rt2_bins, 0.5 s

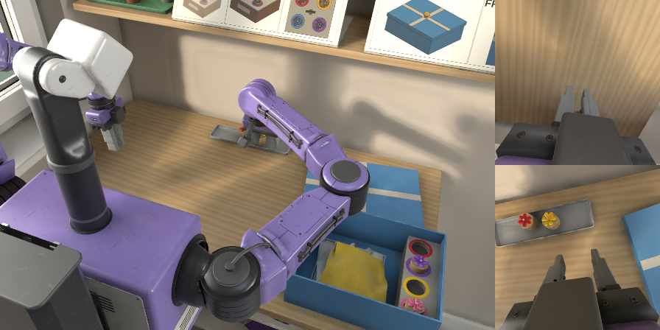R 632 -110 94, 43 0 -90, 0 -100 0, 45. L 438 257 112, 1 -9 -100, -100 0 -1, 16. Base. Camera -329 -423 841, 72 28 -64, 37 -93 1

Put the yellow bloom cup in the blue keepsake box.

0 164 155 120 127 128 128 132 128 128 128 128 128 128 212 128 128 128
